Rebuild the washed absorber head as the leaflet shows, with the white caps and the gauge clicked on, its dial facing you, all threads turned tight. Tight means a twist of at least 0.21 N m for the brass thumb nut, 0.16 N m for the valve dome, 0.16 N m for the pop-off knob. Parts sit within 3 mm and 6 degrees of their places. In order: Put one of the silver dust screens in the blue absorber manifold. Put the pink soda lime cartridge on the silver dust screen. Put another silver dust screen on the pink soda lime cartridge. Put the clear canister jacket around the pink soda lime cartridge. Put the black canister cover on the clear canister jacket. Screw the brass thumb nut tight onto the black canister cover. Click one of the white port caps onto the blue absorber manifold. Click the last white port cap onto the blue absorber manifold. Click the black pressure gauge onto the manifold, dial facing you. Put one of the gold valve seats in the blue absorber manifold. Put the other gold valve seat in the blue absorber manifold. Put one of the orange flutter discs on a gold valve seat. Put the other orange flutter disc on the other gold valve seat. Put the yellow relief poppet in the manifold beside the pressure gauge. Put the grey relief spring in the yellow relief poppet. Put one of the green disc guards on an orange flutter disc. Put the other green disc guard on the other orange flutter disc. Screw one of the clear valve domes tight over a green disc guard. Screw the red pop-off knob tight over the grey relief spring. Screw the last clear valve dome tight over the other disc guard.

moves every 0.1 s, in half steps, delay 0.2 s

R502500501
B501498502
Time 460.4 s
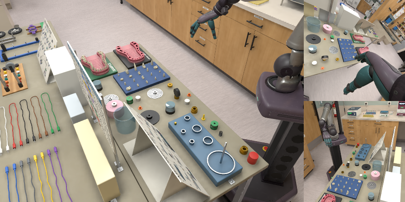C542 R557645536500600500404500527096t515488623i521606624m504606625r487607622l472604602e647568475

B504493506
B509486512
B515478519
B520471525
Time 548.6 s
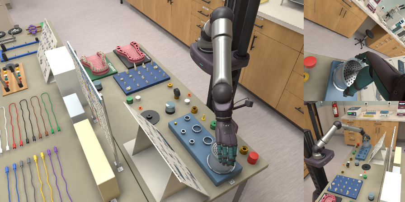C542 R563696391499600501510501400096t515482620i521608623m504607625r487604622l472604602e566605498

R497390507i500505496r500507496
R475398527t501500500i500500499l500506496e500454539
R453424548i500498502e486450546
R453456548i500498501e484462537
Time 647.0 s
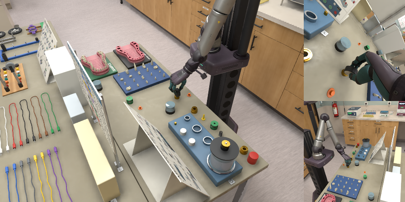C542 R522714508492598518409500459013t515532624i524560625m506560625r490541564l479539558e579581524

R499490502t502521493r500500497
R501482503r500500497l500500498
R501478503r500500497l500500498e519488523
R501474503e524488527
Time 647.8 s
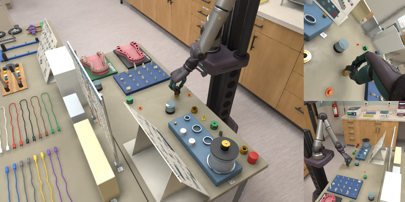C542 R522710508492598517409500459013t515533624i523560625m506560625r490541558l479540552e583578530

hold
hold
R499474497r500501499
R499452487499498502500
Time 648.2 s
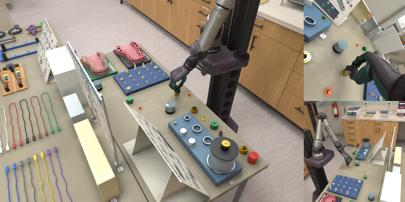C542 R522709508492598517409500459013t515533624i523560625m506560625r490542557l478541551e584578530

R495430457497496501500
R494428427498494499500
R491444391
R489464369501494498500
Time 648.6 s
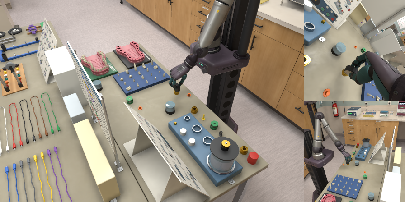C542 R522701505491598516409499458013t515533624i523560625m506560625r490543556l478541551e582573541

R488482356500494500500
R488490351498492499500
R486494350498492499500
R485498352498492499500
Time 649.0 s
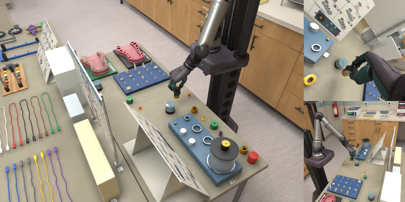C542 R520696484491598516411499455013t515533624i523560625m506560625r490543556l478541551e579576534

R485502357497494501500
R488508366497494501500
R492520396
R495528429
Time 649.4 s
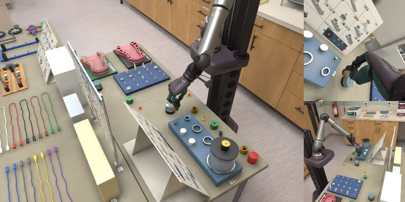C542 R517696460490598516413499451013t515533624i523560625m506560625r490543556l478541551e575582521

R497526464498498499500
hold
hold
hold
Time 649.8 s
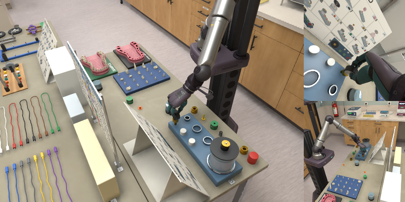C542 R516700448490598515413499450013t515533624i523560625m506560625r490543556l478541551e574588513

hold
R501500503
R501502503
R501506503
R501508503
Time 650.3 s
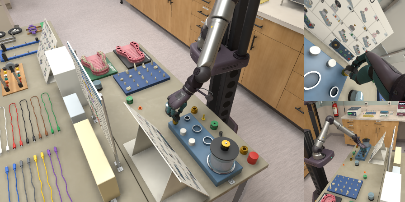C542 R516700447490598515414499450013t515533624i523560625m506560625r490543556l478541551e574588513

R501512503t501521492
R501514503
R501514503
R501512503
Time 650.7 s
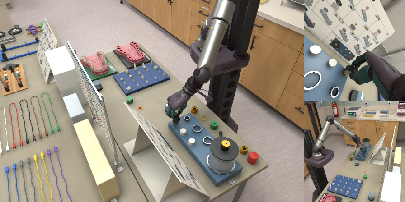C542 R516703447490598515414499450013t514533624i523560625m506560625r490543556l478541551e574589512

hold
hold
hold
hold
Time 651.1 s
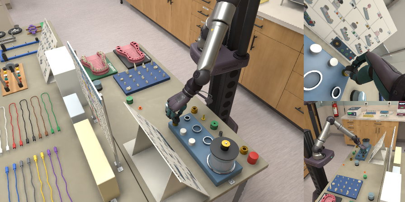C542 R516704447490598515414499450013t514533624i523560625m506560625r490543556l478541551e574590511

Rt501510497i500494498m500495498
R502496501t499500500i500499500m500499500
Rt500498500i500502500m500502500
R501496503498500499500t500497500i499505500m500504500
R499496504491502494500t501495500i500507500m500506500r500499502l500499501
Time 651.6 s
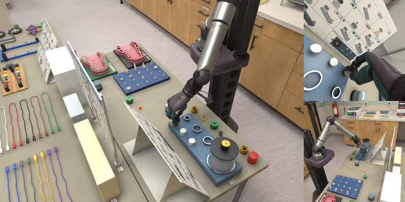C542 R516704447490598515414499450016t514530625i524561625m506561625r490543556l478541551e574590511

R497496507483502489500m500505500r500499504l501497503
R497496507475504486500l501498505
R496494509475504486500r500499506
R500484506481502488500
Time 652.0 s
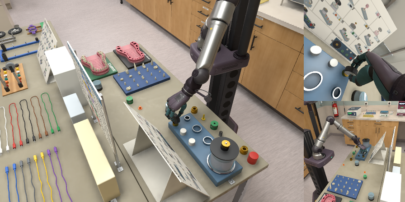C542 R516704447496600506413499451027t515526624i523568625m506567625r490542560l479539555e573588513

R500470506r500499504l500500502
R501462503r500500502
R501458503r500500502l500500502
R505466504
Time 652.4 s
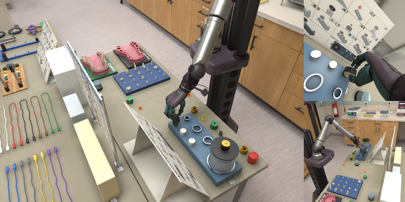C542 R516700448500600499413500451028t515525624i523568625m506568625r490540565l478539557e572585517

R512476509l501500502
R518488514
R524496516
R524502516
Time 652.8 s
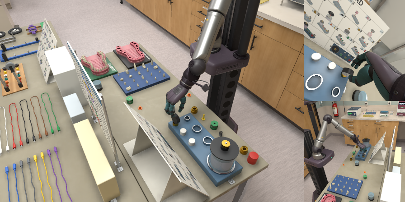C542 R517696448500600499413500451028t515525624i523568625m506568625r490541566l479539559e572583520

R519506512
R514514508
R505518504
R501526503
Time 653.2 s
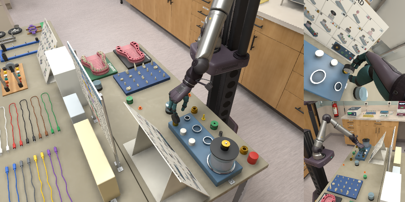C542 R521697450500600499413500451028t515525624i523568625m506568625r490541566l479539560e574582521

R499532502
R501534503
R502538505
R504538506i501503502m501503502
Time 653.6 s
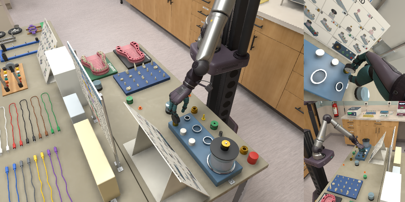C542 R520699450499600498413498451025t515525624i523565624m506565624r490541566l479539560e576584518

R506534507i501505502
R506518507i501506503m501505503
R506502507506500496500m501506503
R504490506i501507503m501507503
